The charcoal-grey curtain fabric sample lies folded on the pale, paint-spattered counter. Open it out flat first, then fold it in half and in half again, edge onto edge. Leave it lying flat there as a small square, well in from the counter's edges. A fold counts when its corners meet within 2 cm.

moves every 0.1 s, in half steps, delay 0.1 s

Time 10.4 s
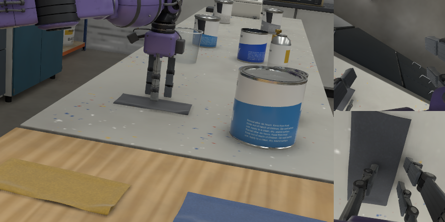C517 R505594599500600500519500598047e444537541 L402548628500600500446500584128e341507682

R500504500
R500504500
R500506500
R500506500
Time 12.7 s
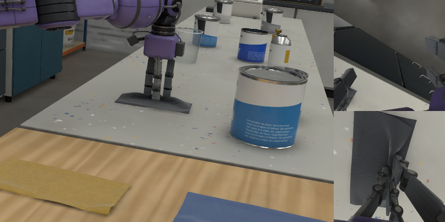C517 R505596600500600499519500598003e444537541 L402548627500600500446500584128e341508682

R498486488
R497476482502500502500
R497472476
R494474469
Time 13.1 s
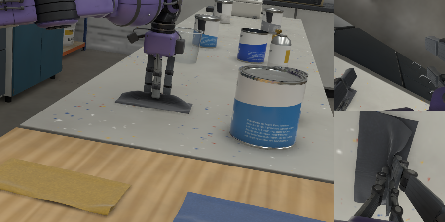C517 R504593598500600500519500598003e444535539 L402548627500600500446500584128e341508682

R493480465
R497488476
hold
hold
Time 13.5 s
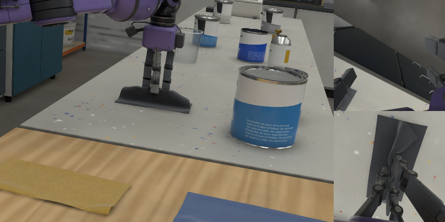C517 R503589591500600501518499598003e443533532 L402548627500600500446500584128e341508682

hold
hold
hold
hold
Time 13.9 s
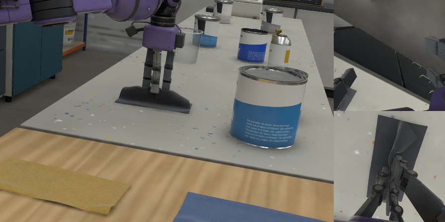C517 R503589592500600500518500598003e443533532 L402549627500600500446500584128e341508682

hold
hold
R495490478
R492482457
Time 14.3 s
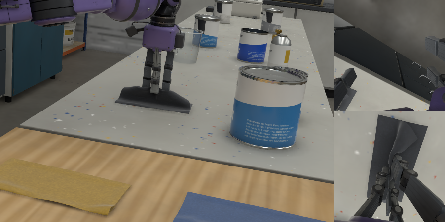C517 R503589591500600500518500598003e443533533 L402549628500600500446500584128e341508682

R490482445
R490490445
R490498447
R490506447
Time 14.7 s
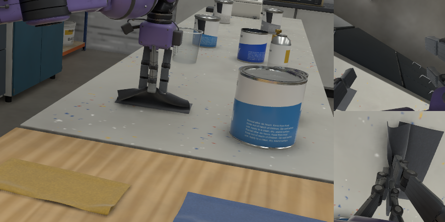C517 R501586580500600500518500598003e442532521 L402548628500600500446500584128e341508682

R490512447
R491518451
R492524459
R493528465
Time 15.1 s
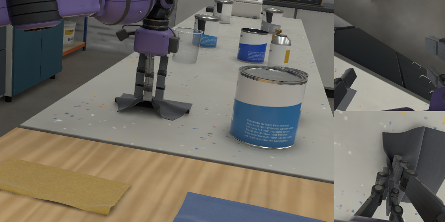C517 R499589568500600500518500598003e440533510 L402548627500600500446500584128e341508682

R496528470
R497526476
R498520486
R499514494
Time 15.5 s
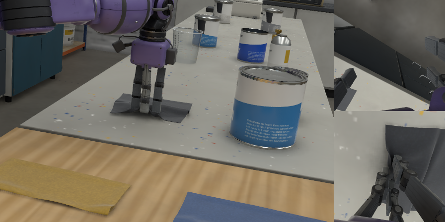C517 R498595563500600500519500598003e438535503 L402548627500600500446500584128e341508682

R500508498
hold
hold
hold
R499496494500500500515
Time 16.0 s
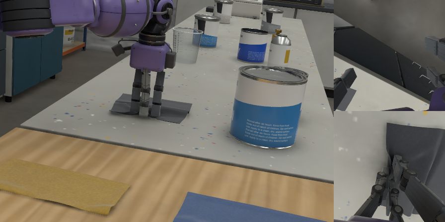C517 R498596562500600500518500598003e438535503 L402548627500600500446500584128e341508682

R499494490
R499492490
R499492490
R496492488
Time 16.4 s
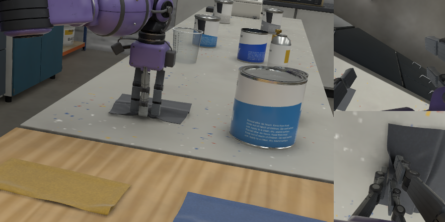C517 R497595560500600500518500598016e437535501 L402548627500600500446500584128e341508682

R496490486
R498486484
R497482482
R498476484
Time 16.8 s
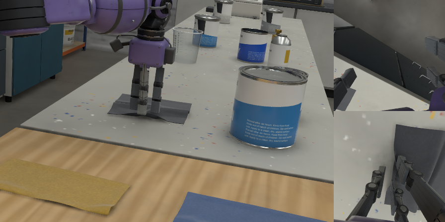C517 R497592557500600500519500598018e436534499 L402548627500600500446500584128e341508682

R498472488
R499470494
R497470496
R500482498
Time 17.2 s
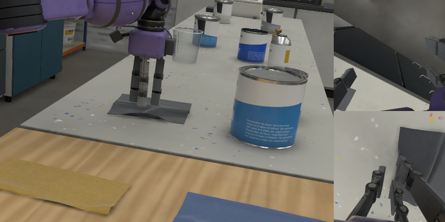C517 R496586555500600501518500598018e435533497 L402549627500600500446500584128e341508682

hold
hold
hold
R508504531498500500496e510492531
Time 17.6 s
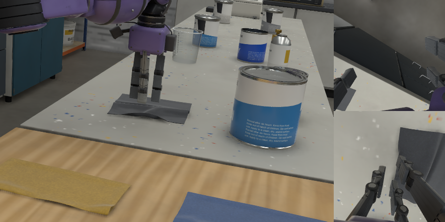C517 R496585555500600500518500598018e435533497 L402549627500600500446500584128e341508682

R519510562496500501500
R523514580
R525522575496500501500
R524528571
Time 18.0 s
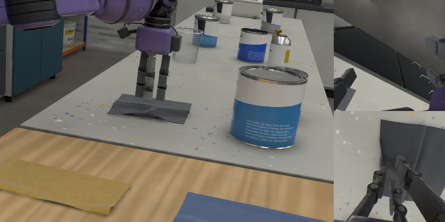C517 R500587567499600498519502598014e439532509 L402549628500600500446500584128e341507681

R522532568498498498500
R512534543
R504532516500500498500
R500524498
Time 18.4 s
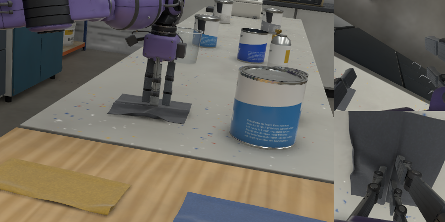C517 R504594579499600496518504598014e443536523 L402549628500600500446500584128e341507681

R499516496
R500508500
hold
hold
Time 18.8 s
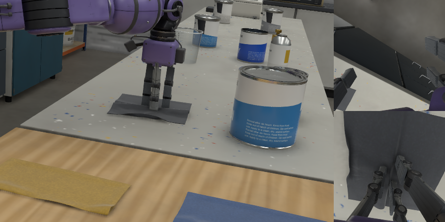C517 R504596579499600497518503598014e444537523 L402548628500600500446500584128e341508682

hold
R499504494500500500540
R498504488500500500540
R497506480500500500540
R497506476498500500540e495494480
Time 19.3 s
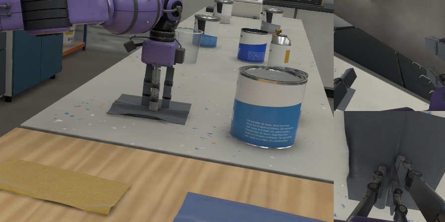C517 R504596577500600497518503598020e443537521 L402549628500600500446500584128e341508682

R497510476498500500540e495494480
R497514478498500502540
R497516476498500502539
R497516476
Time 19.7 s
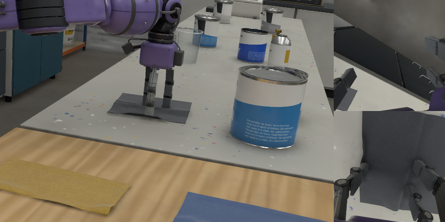C517 R503597572499600497518503598092e442536517 L402549627500600500446500584128e341507682

R497512476
R497510478
R498510484
R499508492
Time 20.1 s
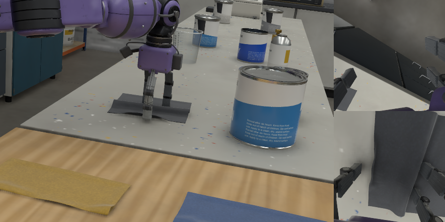C517 R502598568500600498518502598105e441536512 L402548627500600500446500584128e341507682

R499496496
R499480496496500501500
R500464498
R500456500
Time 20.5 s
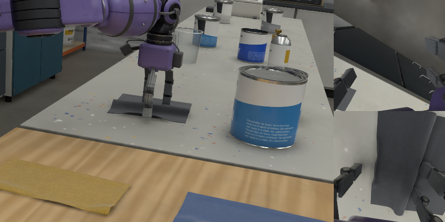C517 R502596568499600497518503598104e441536511 L403549627500600500446500584128e341507682

R500472500
R500492500
hold
hold
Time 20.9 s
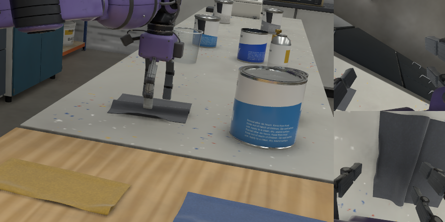C517 R502591567499600496518504598104e441534512 L402548627500600500446500584128e341507682

R502498512502500500460
R505498523502500500460
R506500527502500500460
R506502527504500499500
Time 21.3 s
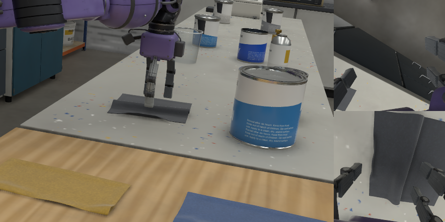C517 R503591571499600497518503598104e441534514 L402548627500600500446500584128e341507682

R508500527
R505502523504500499460
R502518516502500500475e501500510
R501532504
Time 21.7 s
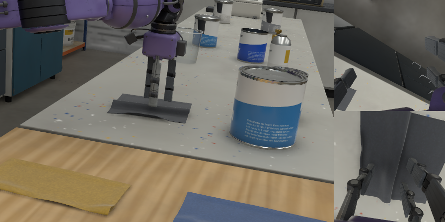C517 R504591576500600500518500598053e443535519 L402549628500600500446500584128e341507682

R502528500
R502518498
R500508500
hold
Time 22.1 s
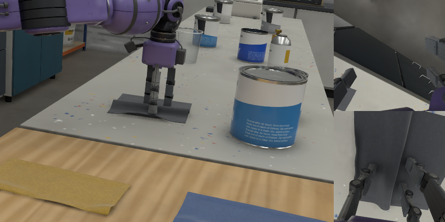C517 R504596576500600500518500598054e443536519 L402548627500600500446500584128e341508682

hold
R500508500500500500540
R500512500500500500540
R500516500500500500540
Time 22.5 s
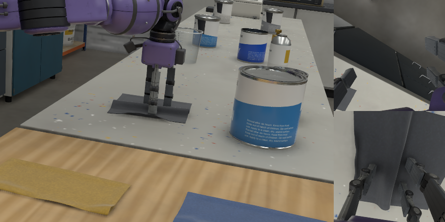C517 R504596576500600500518500598054e443536518 L402548627500600500446500584128e341508682

R500520500500500502540
R502518498498500502530
R502512498498500500500
hold
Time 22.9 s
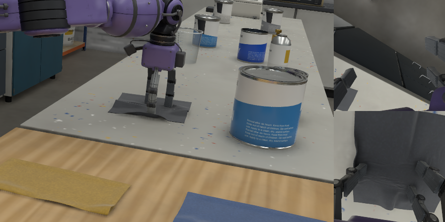C517 R504598576500600500518500598095e443537518 L402549627500600500446500584128e341508682

R500504498
R500494500
R500478500
R500464500
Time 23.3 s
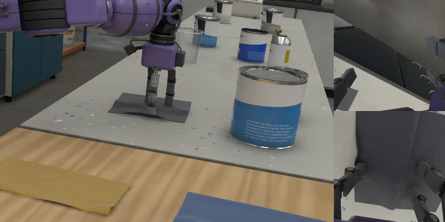C517 R504597576500600500518500598096e443537518 L402549627500600500446500584128e341508682

R500460500
R500474500
hold
hold
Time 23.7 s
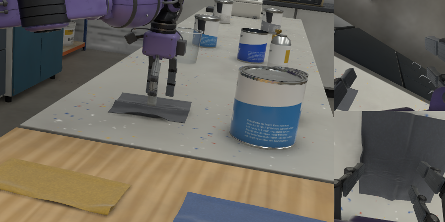C517 R504591576500600500518500598096e442535519 L402548627500600500446500584128e341507682

R501498524500498500460
R501496548500498500460
R500498559500496500460
R502500556
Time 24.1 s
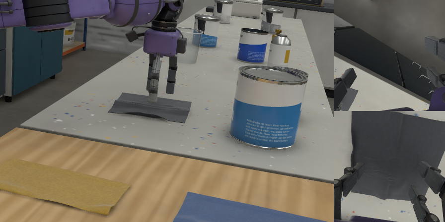C517 R504590583500600500517500599096e443535524 L402548627500600500446500584128e341507682

R504500556500498500500e502500558
R504502558500496500460e499498561
R504508568500496498470
R502516572500496498500
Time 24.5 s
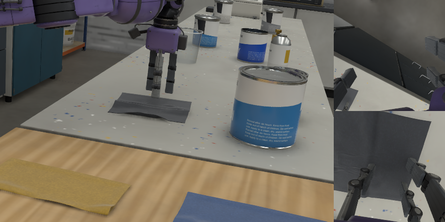C517 R505590595499600500514500599047e444535537 L402548627500600500446500584128e341507682

R501522548
R502522516
R502512498
hold
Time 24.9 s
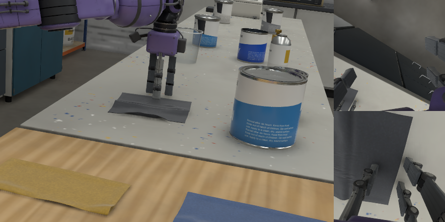C517 R506595604500600499513501599046e444538547 L402549628500600500446500584128e341507682

R500500500
hold
hold
hold
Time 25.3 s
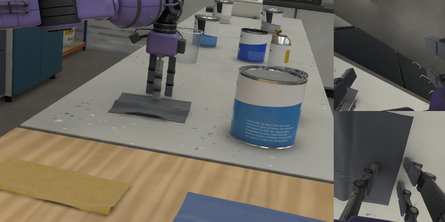C517 R506595604500600500513500599046e444538547 L402549628500600500446500584128e341507682

R498500500
R496500503
hold
R500502500
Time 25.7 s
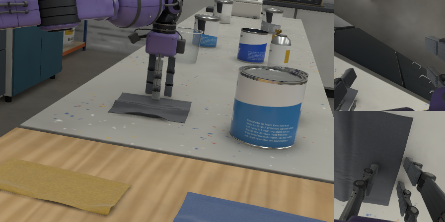C517 R505595604500600500513500599046e444538547 L402549627500600500446500584128e341507682

R500504500
R500506500
R500504500
R500504500
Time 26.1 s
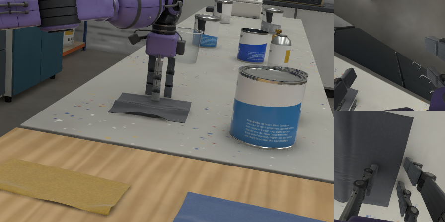C517 R505596604500600500513500599046e444539546 L402549627500600500446500584128e341507682

R500504500
R500504500
R500506500
R500508500
R500500500
hold
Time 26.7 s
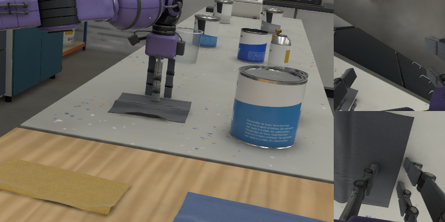C517 R505596604500600499513500599046e444539546 L402548627500600500446500584128e341507682

hold
hold
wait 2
R500502502500500500460
hold
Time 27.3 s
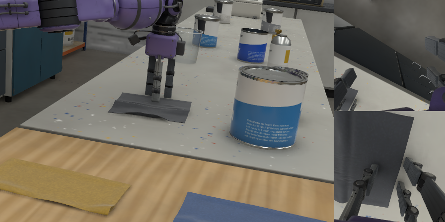C517 R505596604500600500513500599046e444539546 L402548628500600500446500584128e341507682

R500502502
hold
hold
hold
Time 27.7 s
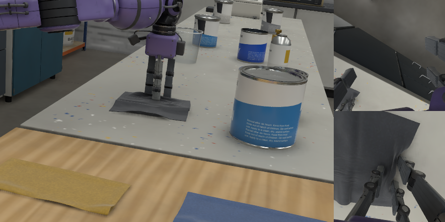C517 R505596604500600499513501599012e444539547 L402548627500600500446500584128e341507682

R500500500
hold
R499494496502500500500
R499484490
R497476482
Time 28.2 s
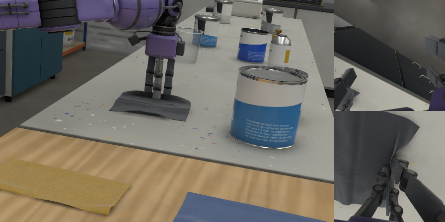C517 R505596604500600500513500599002e444539546 L402549628500600500446500584128e341507682

R497474482
R498484486
hold
R500500500
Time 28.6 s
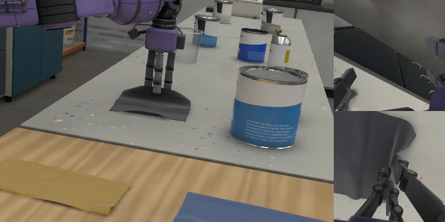C517 R505591601500600501513499599002e444537542 L402548627500600500446500584128e341507682

hold
hold
hold
R499482482
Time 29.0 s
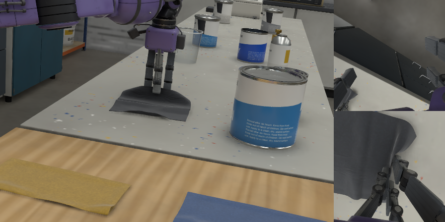C517 R505591601500600500513500599002e444537542 L402548627500600500446500584128e341507682

R497466462500498500500
R495468452
R493482452
R495494452
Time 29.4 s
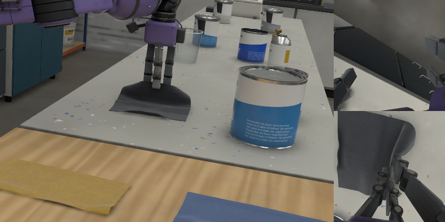C517 R504586593500600501512499599002e444534535 L402548627500600500446500584128e341507682

R495500450
R495504450
R495506452e494496454
R496510456e492494459
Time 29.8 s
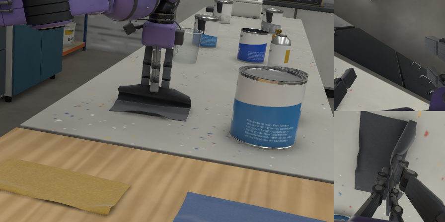C517 R502586582501600501512499599002e443534524 L402548627500600500446500584128e341507682

R496516460
R497522466
R496526474
R497532482
